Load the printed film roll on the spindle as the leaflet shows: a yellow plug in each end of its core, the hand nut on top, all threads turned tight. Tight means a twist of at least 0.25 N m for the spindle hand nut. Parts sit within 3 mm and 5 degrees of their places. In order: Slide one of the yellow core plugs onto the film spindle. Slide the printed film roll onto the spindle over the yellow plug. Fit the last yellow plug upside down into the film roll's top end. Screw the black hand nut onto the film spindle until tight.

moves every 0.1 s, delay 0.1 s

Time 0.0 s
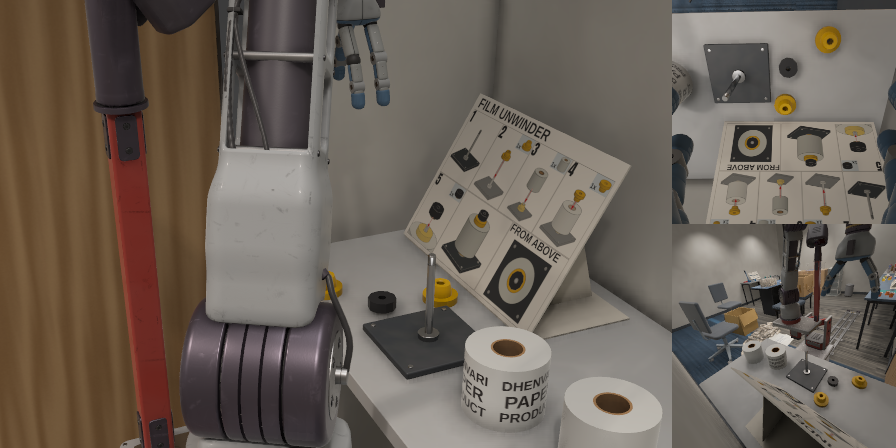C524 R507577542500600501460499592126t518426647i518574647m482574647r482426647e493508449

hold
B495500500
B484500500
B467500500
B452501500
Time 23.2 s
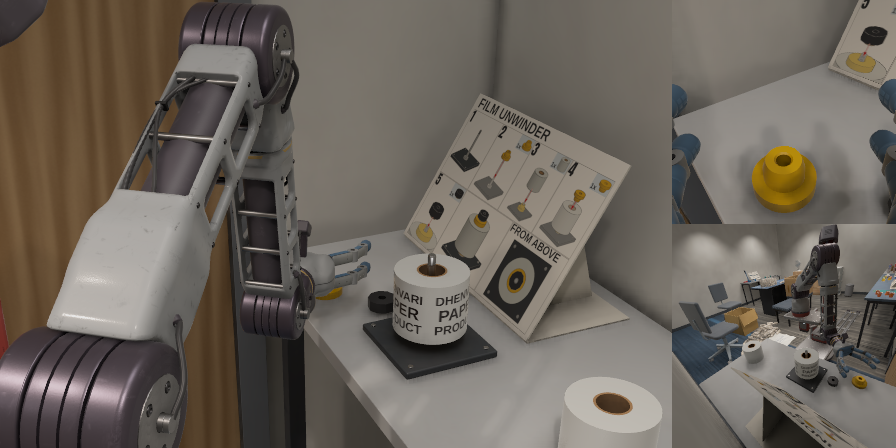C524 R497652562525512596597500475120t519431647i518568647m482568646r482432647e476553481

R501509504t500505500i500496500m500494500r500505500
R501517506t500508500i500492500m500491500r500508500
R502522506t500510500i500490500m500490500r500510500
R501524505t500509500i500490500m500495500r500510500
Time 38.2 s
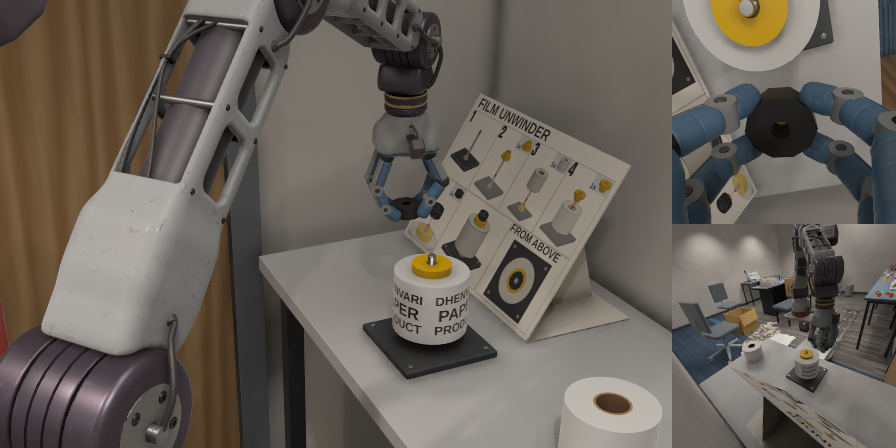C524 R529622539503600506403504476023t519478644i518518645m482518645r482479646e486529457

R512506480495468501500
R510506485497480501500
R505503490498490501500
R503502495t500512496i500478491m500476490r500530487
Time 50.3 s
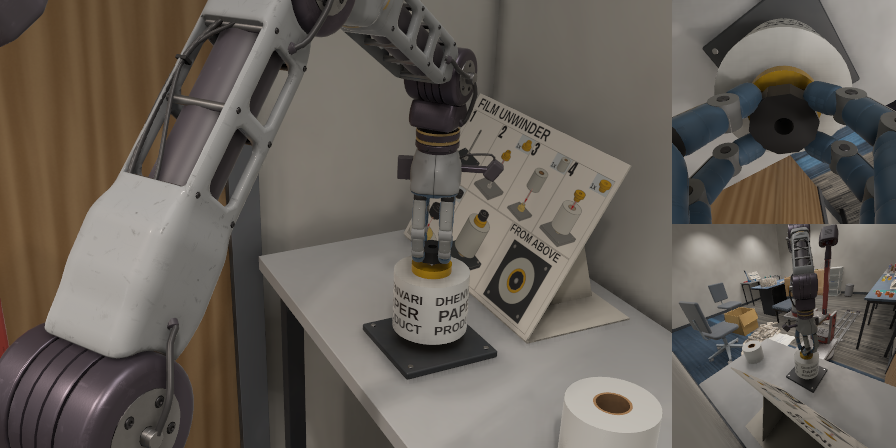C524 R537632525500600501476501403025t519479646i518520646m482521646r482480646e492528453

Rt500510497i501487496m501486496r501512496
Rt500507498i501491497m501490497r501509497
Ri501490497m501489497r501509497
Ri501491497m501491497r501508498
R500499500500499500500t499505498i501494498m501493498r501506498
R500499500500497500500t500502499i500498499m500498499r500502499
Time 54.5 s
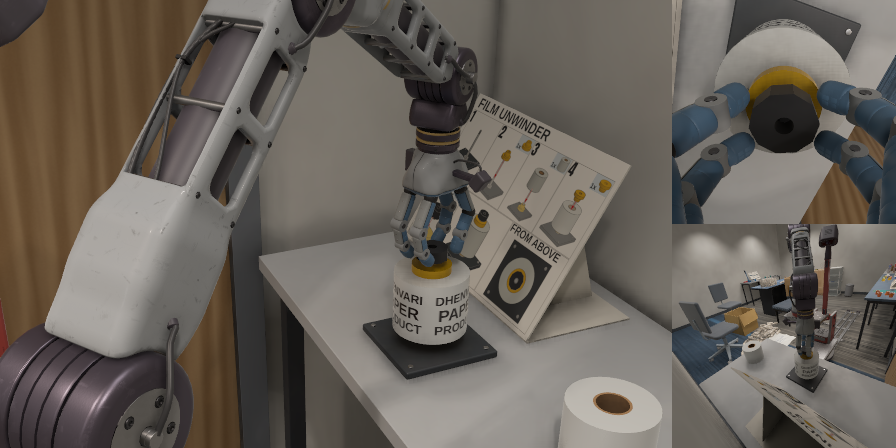C524 R537631525500600500426500432042t519471646i518529646m482529646r482471646e492528453

R500500500500507500500t500504500i500496500m500496500r500504500
R500500500500509500500
R500500500500510500500t500504500i500496500m500496500r500504500
R500500500500519500500t500504500i500496500m500496500r500504500
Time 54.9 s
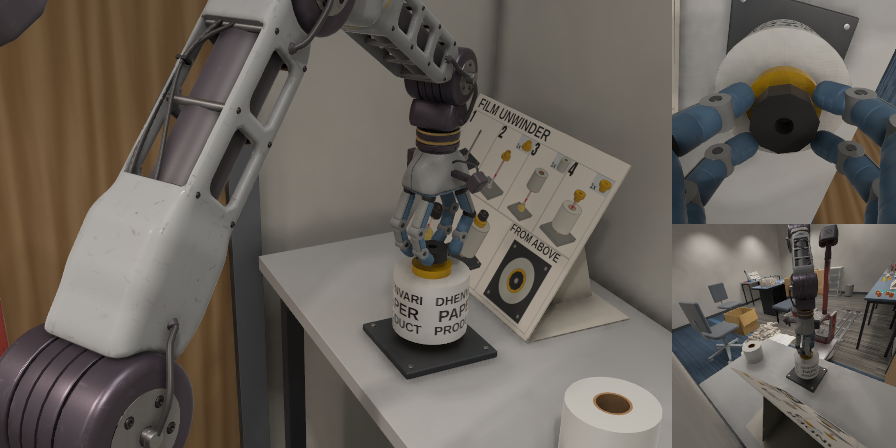C524 R537631525500600500421500438036t519474646i518526646m482526646r482474646e492528453

R500500500500530500500i500496500m500496500r500504500
R500500500500544500500t500507498i500489497m500489497r500511497
R500500500500554500500t500518493i500474489m500472489r500526489
R500500500500559500500t500526488i500463481m500462480r500537481
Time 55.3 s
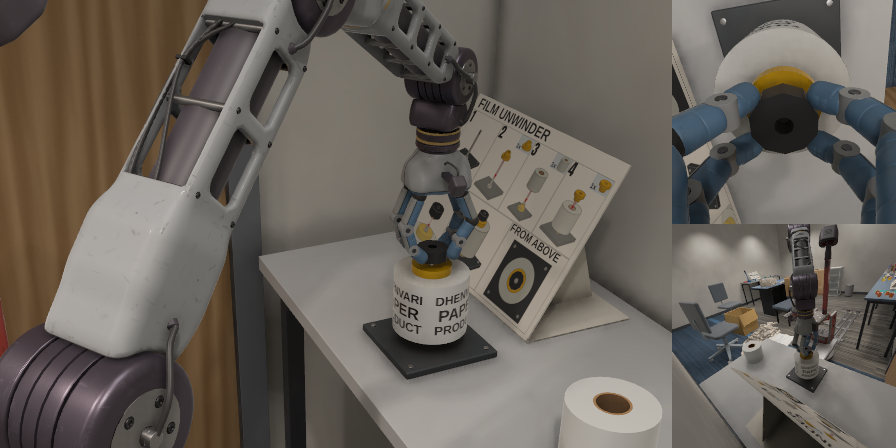C524 R537631525500600500402500482027t519479646i518522646m482522646r482478646e492528453

R500500500500560500500t499522490i500468484m500467484r500533484
R500499500500560500500t499518492i500473487m500472487r500528487
R500499500500560500500t499514494i500476490m500476490r500524490
R500499500500560500500t499513495i500479491m500479491r500522491
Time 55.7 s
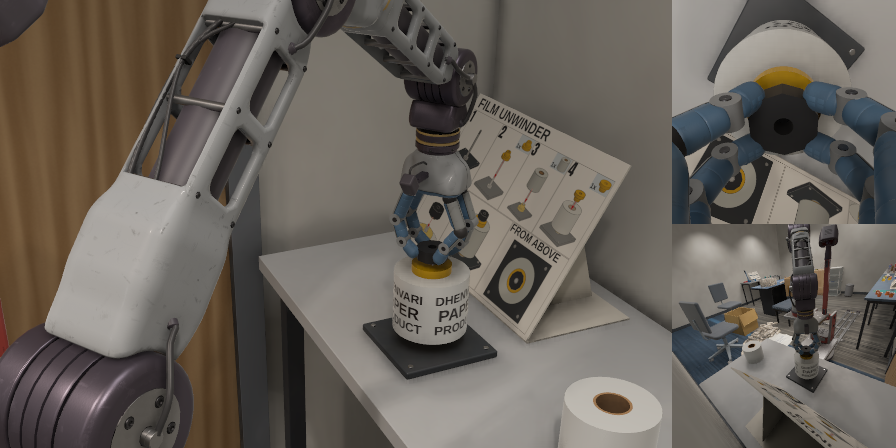C524 R537632525500600501420500560023t520481645i518520645m482520645r482479645e492528453

R500499500500560500500t499511495i500481492m500480492r500520492
R500499500500560500500t499511496i500482493m500481493r500519493
R500499500500560500500m500482493
R500499500500560500500r500520493
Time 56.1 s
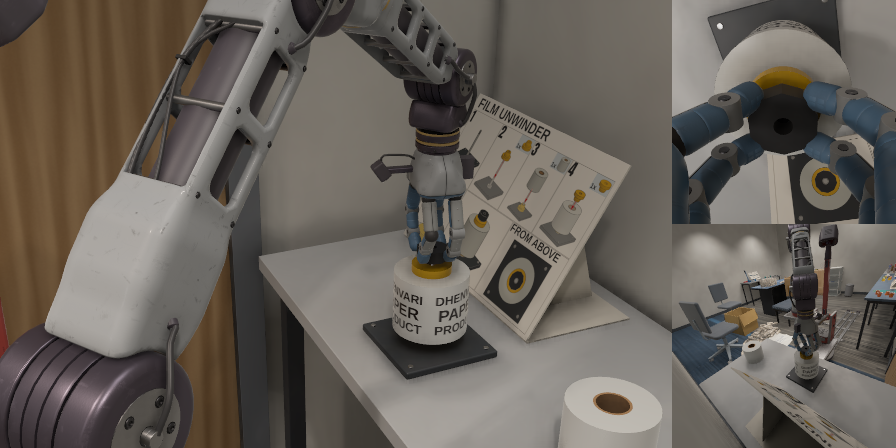C524 R537632525500600501490499600024t520480645i518520645m482520646r482479645e492528453

R500499500500560500500
R500499500500560500500
R500499500500560500500
R500499500500560500500
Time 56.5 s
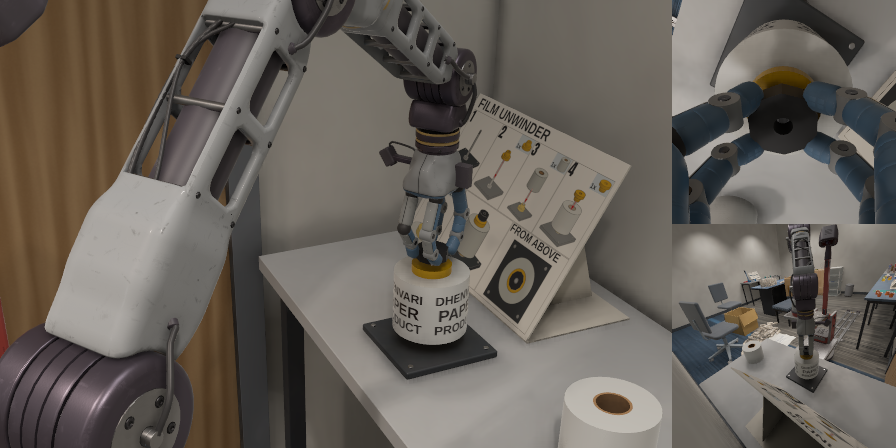C524 R537632525501600501559499581024t519480645i518520645m482520646r482479646e492528453

R499499500500560500500t499511496i500483494r500519493
R499499500500560500500
R499499500500560500500m501483493
R500499500500560500500
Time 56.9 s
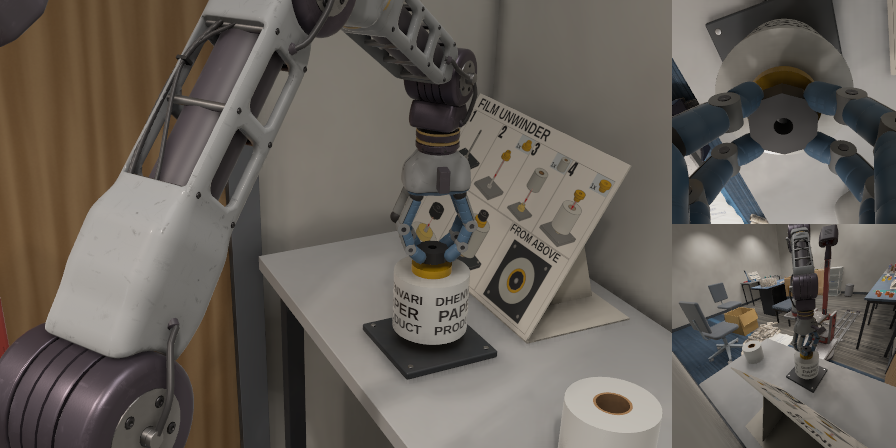C524 R537632525500600500599500512024t519480645i518520645m482520646r482479646e492528453

R500499500500560500500t499510497i501483494r501519493
R499499500500560500500
R499499500500560499500
R499499500500560499500i501483494m501483494r501518494
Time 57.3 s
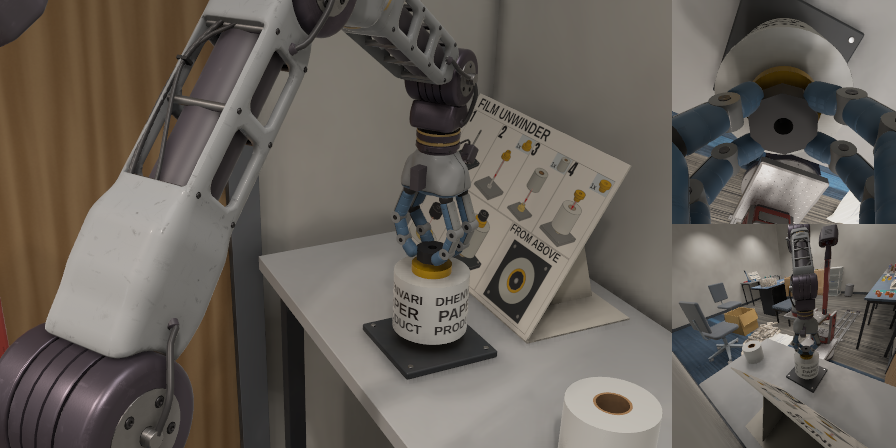C524 R537632525500600500569500427024t519480646i518520645m482520646r482479646e492528453

R500499500500560500500t499509496i501484494m501484494r501517494
R500499500500560500500t499508497i501485495m501485495r501516495
R500499500500556500500i501486495m501486495r501515495
R500499501500537500500i501486495m501485495r501516495
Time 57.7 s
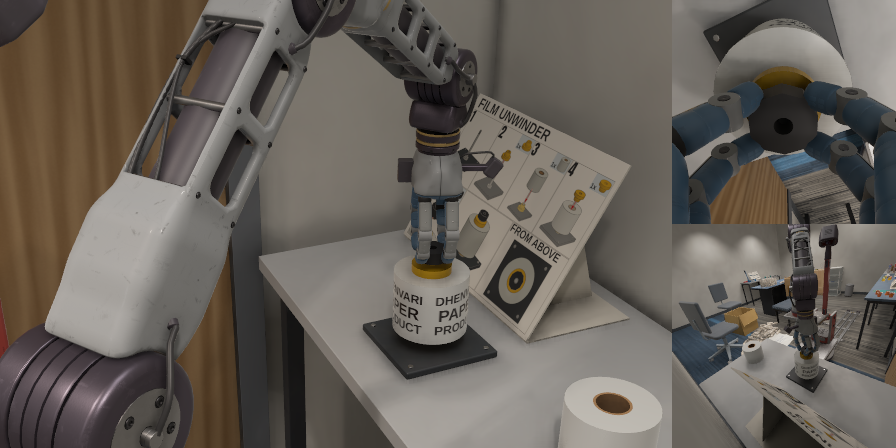C524 R537632525500600500493500400025t519480645i518520646m482520646r482479646e492528453

R500499500500516500500i501485495m501485494r501516494
hold
hold
hold
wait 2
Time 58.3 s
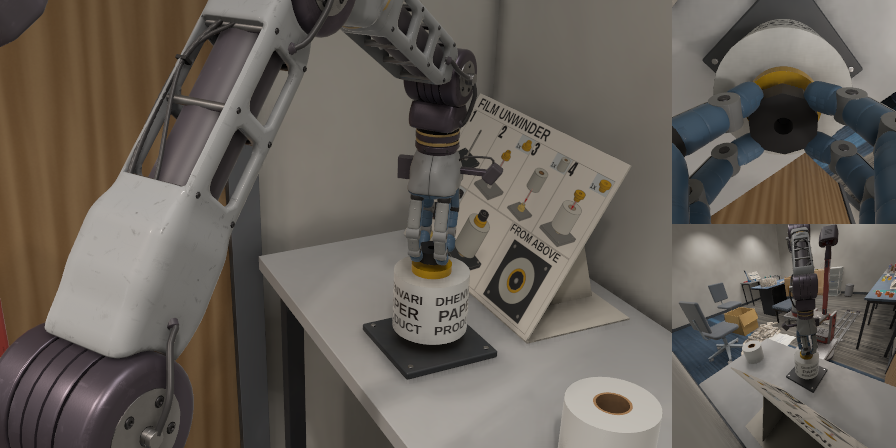C524 R537632525500600500471500404025t519480645i518520646m482520646r482479646e492528453

hold
R500498500
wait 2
R500498500500497500500t499504499i501492498m501492498r501509498
R500498500500494500500t500500499i500499500m500499500r500501500
R500499500500492500500t500499500i500501500m500501500r500499500
R500499500500490500500
R500499500500481500500t500499500i500501499m500501499r500500499
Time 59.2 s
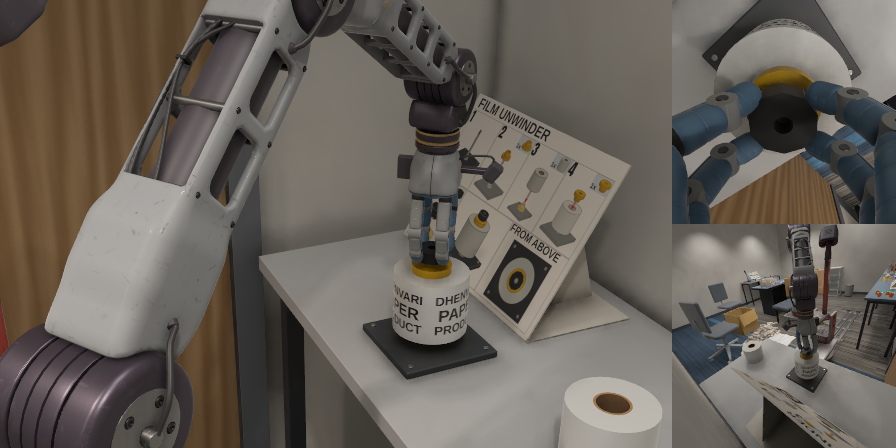C524 R537632525500600500476500403027t519479646i518521646m482521646r482478646e492528453

R500499500500469500500r500499500
R500500500500456500500t500495500i500505500m500504500r500496500
R500500500500446500500t499493500m500506500r500495500
R500500500500441500500t499494501i500505501m500506501
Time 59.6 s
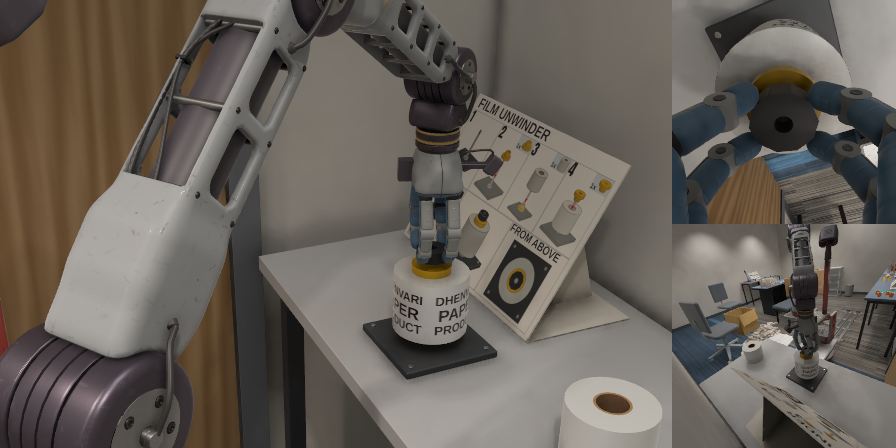C524 R537631525501600500516500401031t520477646i518524645m482523646r482476646e492528453

R500500500500440500500t499497501m500503501
R500500500500440500500
R500501500500440500500
R500500500500440500500i500501500
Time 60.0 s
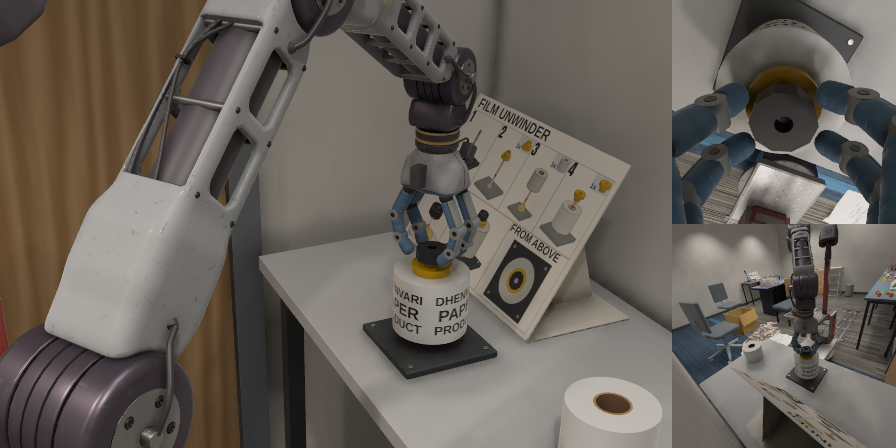C524 R537631525501600501583500445042t519471647i518528646m482529647r482471646e492528453

R499500500500440501500
R499500500500440501500r500500501
R500500500500441500500
R501500500500441500500
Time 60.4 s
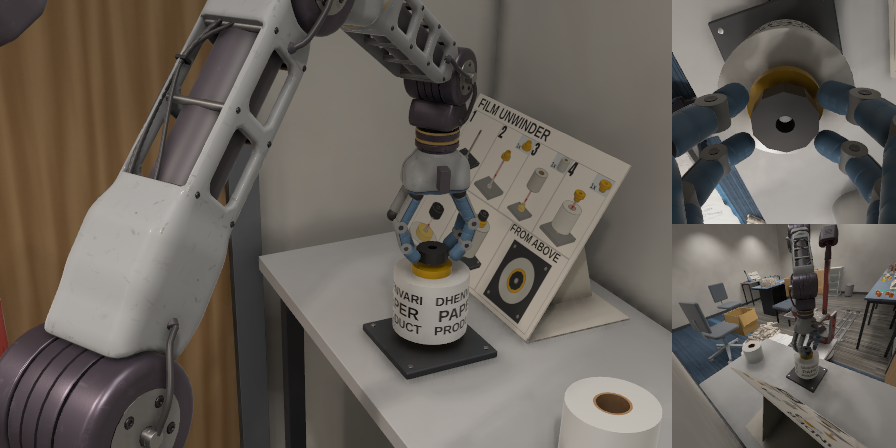C524 R537631525500600501597500524042t519471647i518529646m482529647r482471646e492528453

R500500500500440500500
R500501500500440500500
R500500500500440500500
R500500500500440500500
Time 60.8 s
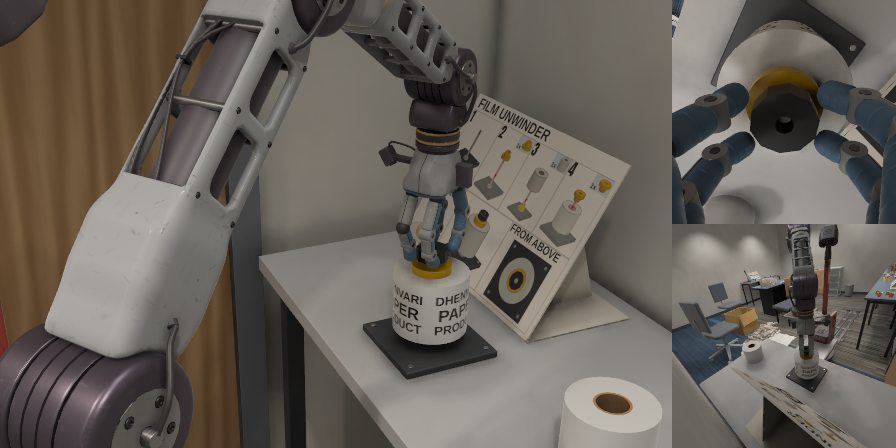C524 R537631525500600501548499588042t519471647i518529646m482529647r482471647e492528453

R500500500500440500500
R500500500500440500500
R500500500500440500500
R500500500500440500500
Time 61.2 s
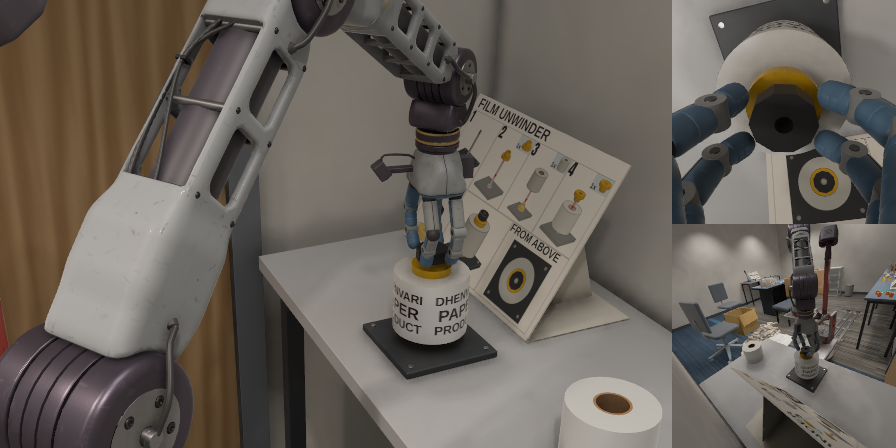C524 R537631525500600501468500595042t519471647i518529646m482529647r482471647e492528453

R500500500500440500500
R500500500500440500500
R500500500500440500500
R500500500500440500500
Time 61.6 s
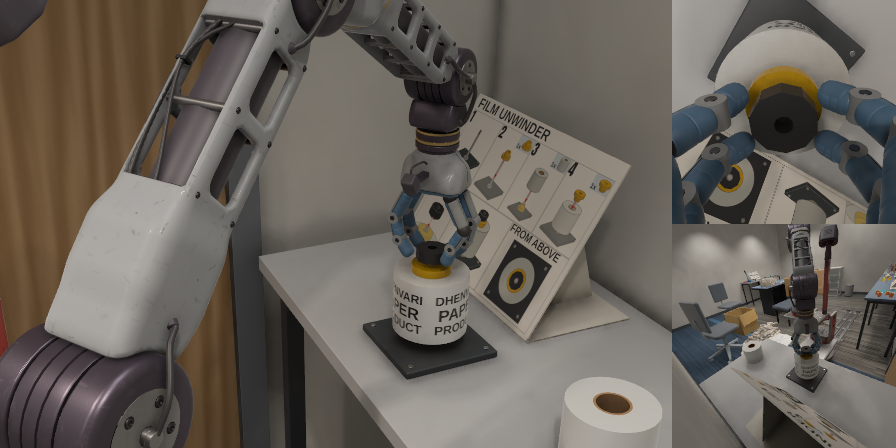C524 R537632525500600501409500541042t519471647i518529646m482529647r482471647e492528453

R500500500500440500500
R500500500500441500500
R500500500500444500500
R500500500500463500500
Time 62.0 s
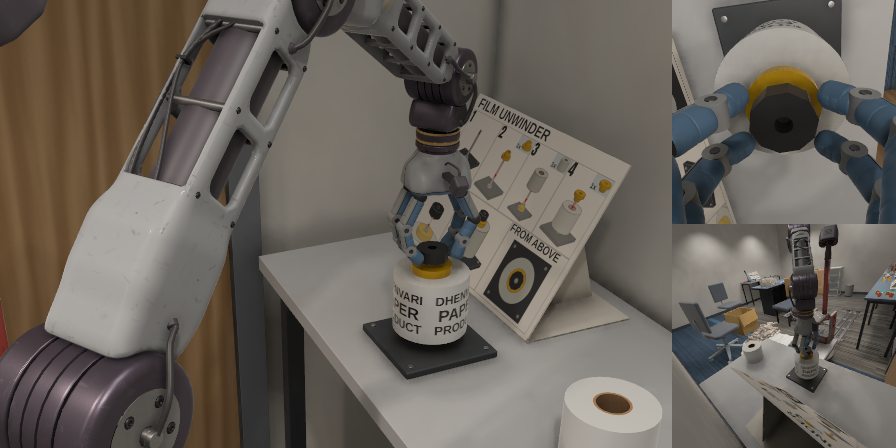C524 R537631525500600501408500460042t519471647i518529646m482529647r482471647e492528453

R500500500500484500500
hold
hold
hold
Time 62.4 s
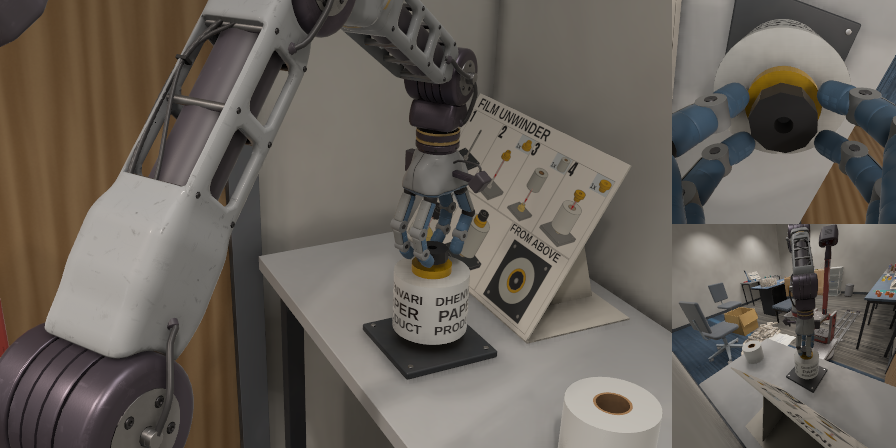C524 R537632525500600500426500433042t519471647i518529646m482529647r482471647e492528453

hold
hold
hold
R500501500
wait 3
R500500500500503500500t500502500i500499500m500498500r500503500
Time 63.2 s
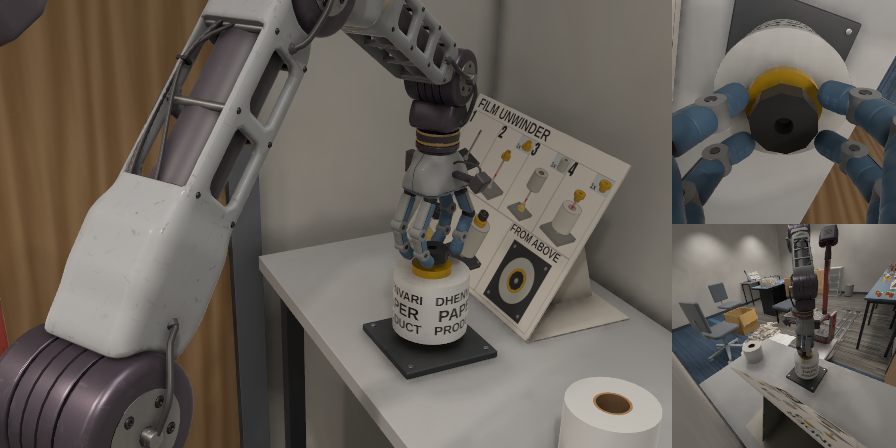C524 R537632525500600500426500433042t519471647i518529646m482529647r482471647e492528453

R500500500500507500500t500505500i500495500m500495500r500506500
R500500500500509500500t500505500m500495500
R500500500500510500500t500505500i500495500m500495500r500505500
R500500500500519500500t500504500i500495500m500496500
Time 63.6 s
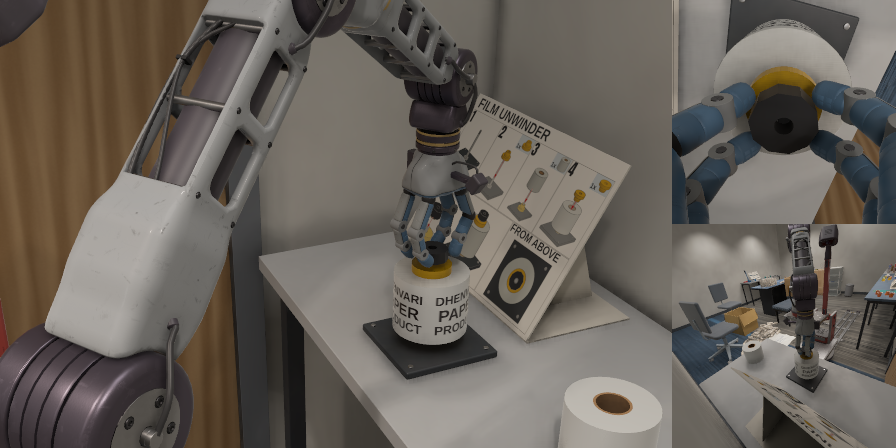C524 R537632525500600500420500440034t519476647i518525646m482524647r482476647e492528453

R500500500500531500500t500506498i500491498m500490497r500511497
R500500500500546500500t500512496i500483494m500483494r500519493
R500500500500557500500t500511496i500486495r500517494
R500499500500563500500t500509497i500488496m500486495r500514495
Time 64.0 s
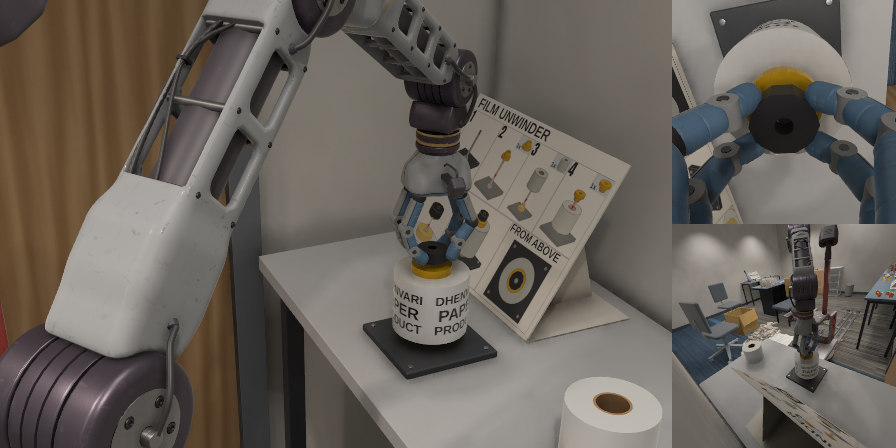C524 R537632525500600501401500484025t519479646i518521646m482521646r482480646e492528453

R500499500500565500500t500508497
R499499500500565500500
R499499500500565500500t500507498i500489497m500488496r500513496
R500499500500565500500t500506498i500490497m500489497r500512496
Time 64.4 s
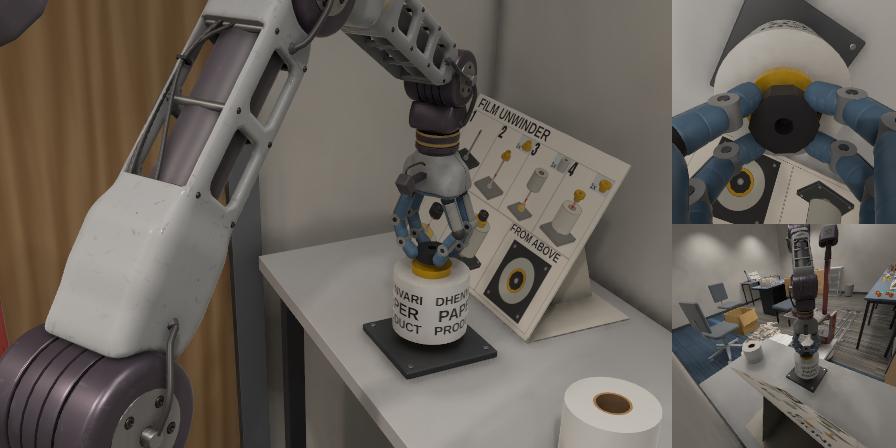C524 R537632525500600501419500558025t519480646i518521646m482521646r482480646e492528453

R500499500500565500500i500491497r500511496
R500499500500565500500m500490497
R500499500500565500500t499505498i500492497r500510496
R500499500500565500500m500491497
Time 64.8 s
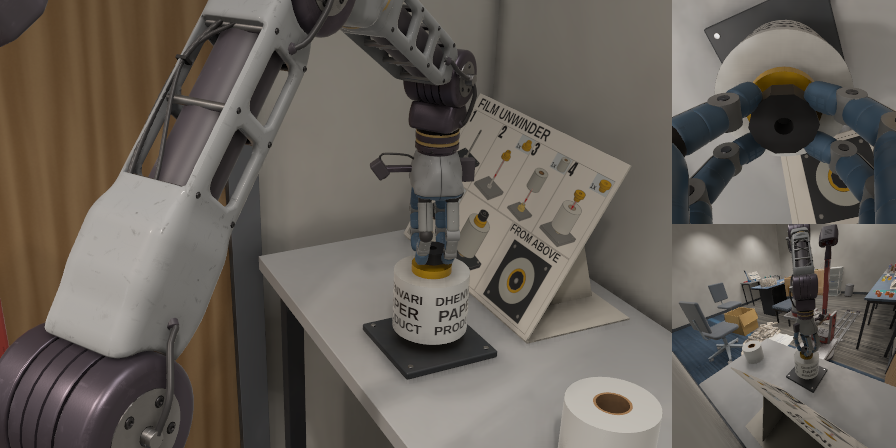C524 R537632525501600501494499600026t519479646i518521646m482521646r482480646e492528453

R500499500500565500500r500510497
R500499500500565500500t500507498i500490497m500489496r500512496
R500499500500565500500t500509497i500488496m500486495r500515495
R500499500500565500500i500487496
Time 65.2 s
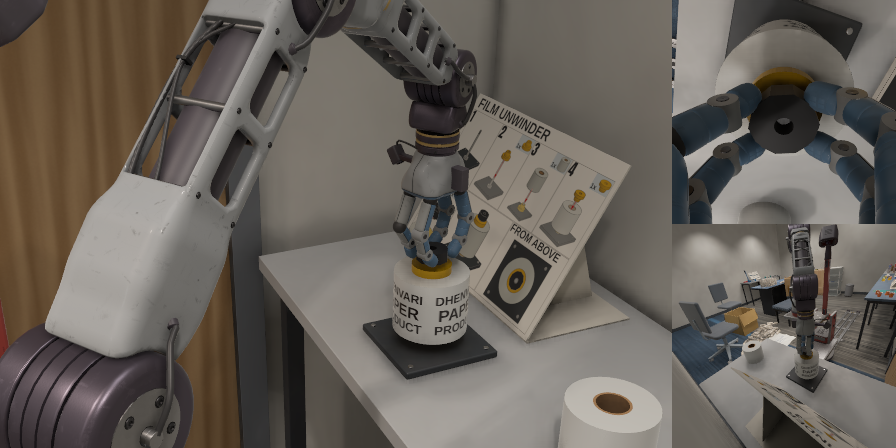C524 R537632525500600500581500558026t518479646i518521646m482521646r482479646e492528453

R500499500500565500500
R500499500500565500500i500488496
R500499500500565500500i500489496m500487495r500514495
R499499500500565500500
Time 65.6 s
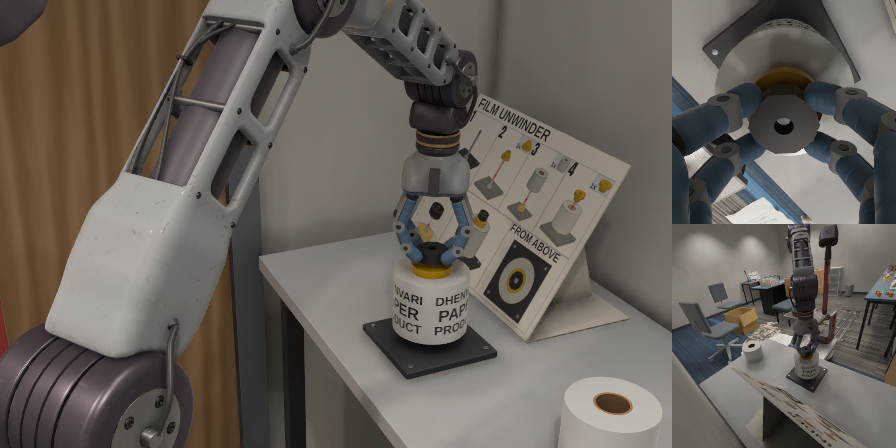C524 R537632525500600500596500473025t519479646i518520646m482521646r482480646e492529453

R499499500500565499500t500508498m500488496
R500499500500565499500r500513496
R500499500500565500500
R500499500500565500500t500507498i500490497r500512496
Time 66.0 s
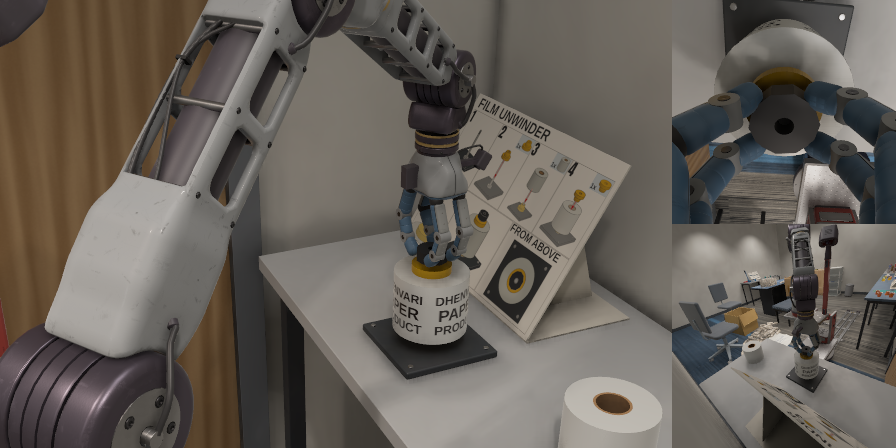C524 R537632525501600500549500413025t519480646i518521646m482521646r482480646e492528453

R500499500500561500500t500506498i500491497m500490497r500511496
R500499500500540500500t500505498i500492498m500491497r500510497
R500499500500517500500i500493498m500492497r500509497
Rt499504498
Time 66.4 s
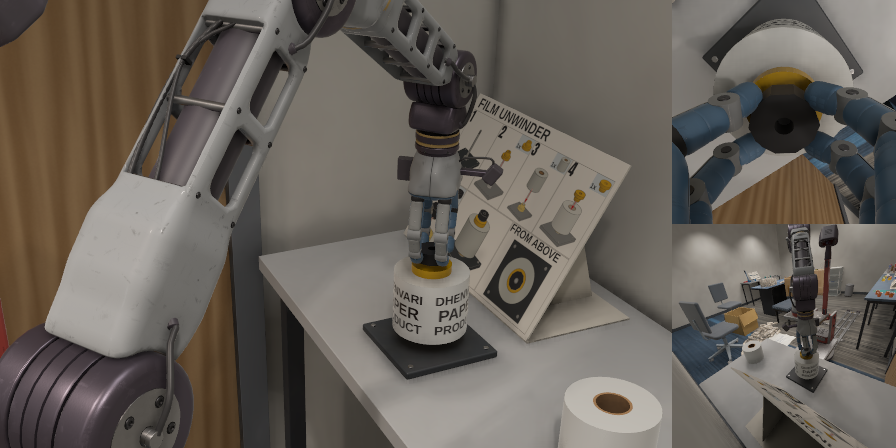C524 R537632525500600501472501404026t519479646i518521646m482521646r482480646e492528453

hold
R500499500500500500500t499506498i500491497m500490497r500510497
R500499500500499500500t500503499i500496498m500495498r500505498
R500499500500496500500t501500500i500500501m500500501r500501500
R500499500500493500500i500501500m500501500r500499500
R500499500500491500500t500499500m500501500
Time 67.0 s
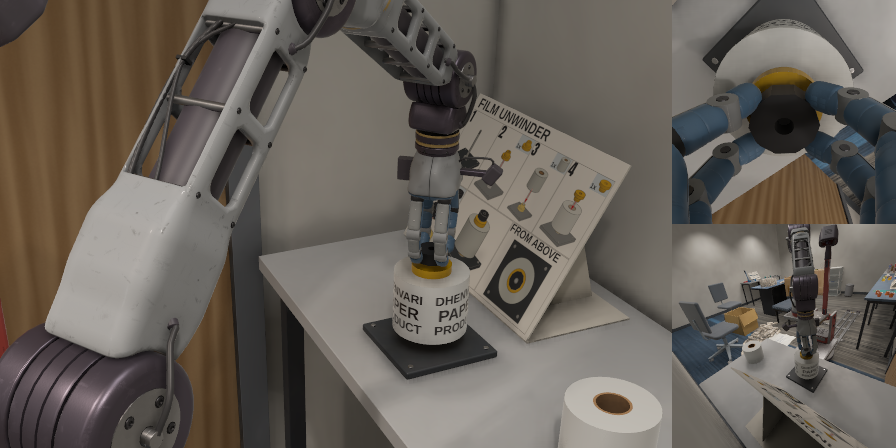C524 R537632525501600500473501404027t519479646i518522646m482521646r482479646e492528453

R500500500500485500500t500499500i500500499r500499500
R500500500500475500500t500498500i500501500m500501500
R500500500500462500500t500495500i500505500m500505500r500495500
R500500500500448500500t499494500i500506500m500507500r500493499
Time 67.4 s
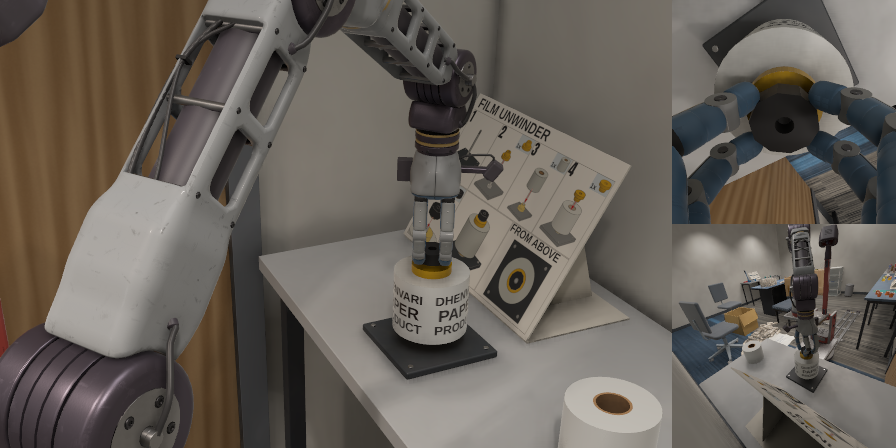C524 R537632525501600501494501400031t519477646i518524646m482523646r482477647e492528453

R500500500500440500500m500507500
R500500500500436500500i500502500m500503500r500497500
R500500500500436500500
R500500500500436500500
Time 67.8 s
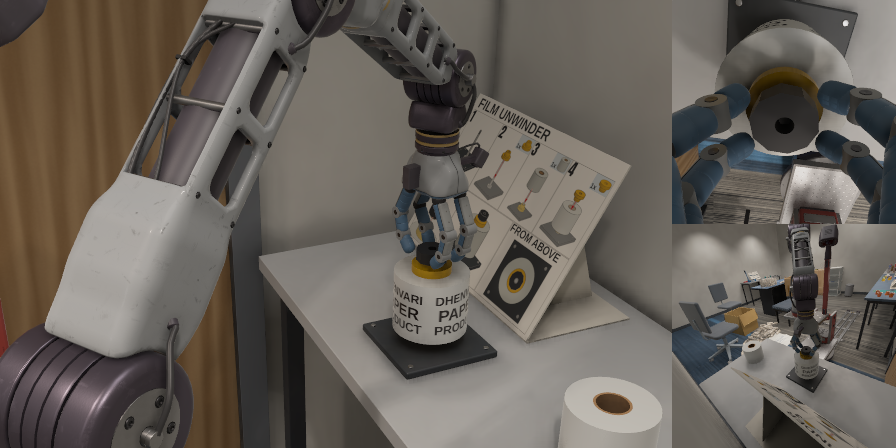C524 R537632525501600501566500425042t518472646i518529646m482530646r482471646e492528453

R500500499500436500500
R500500499500436500500
R500500500500436500500
R500500500499436500500
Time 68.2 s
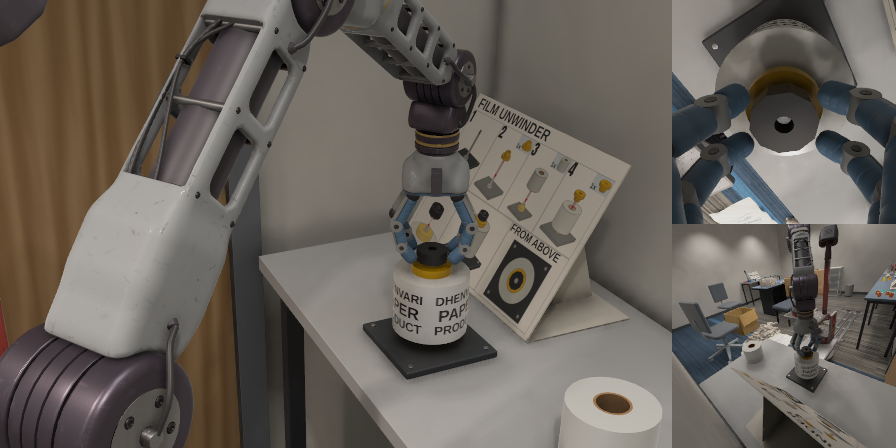C524 R537632525501600501600499503042t518471646i518529646m482530646r482471647e492528453

R500500500499436500500
R500500500500436500500
R500500500500436501500
R500500500500436501500
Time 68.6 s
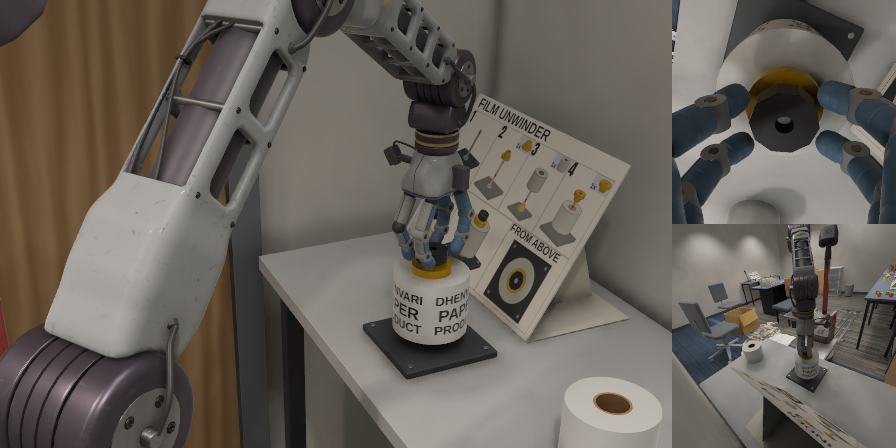C524 R537632525501600500569499572042t518471646i518529646m482530646r482471647e492528453

R500500500500436500500
R500500500500436500500
R500500500500435500500
R500500501500435500500
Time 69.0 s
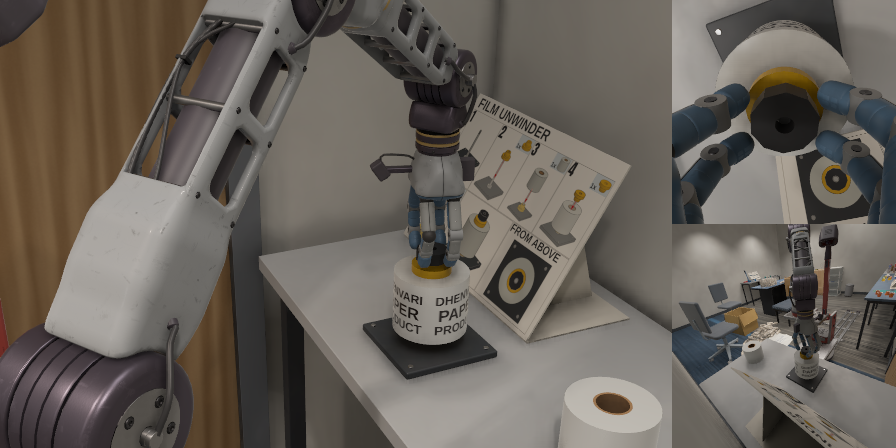C524 R537632525500600501488499599042t518471646i518529646m482530646r482471647e492528453

R500500500500436500500
R500500500500436500500
R500500500500436500500
R500500500500436500500
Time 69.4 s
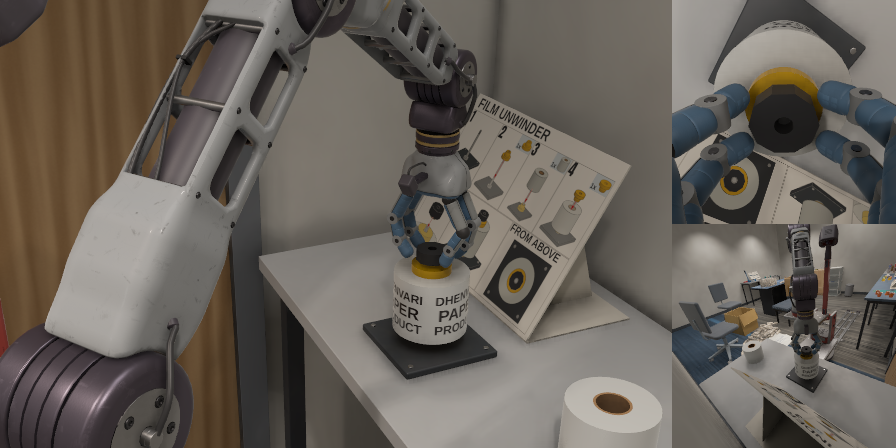C524 R537632525500600500416500554042t518471646i518529646m482530646r482471647e492528453

R500500500500449500500
R500500500500473500500
R500500500500492500500
hold
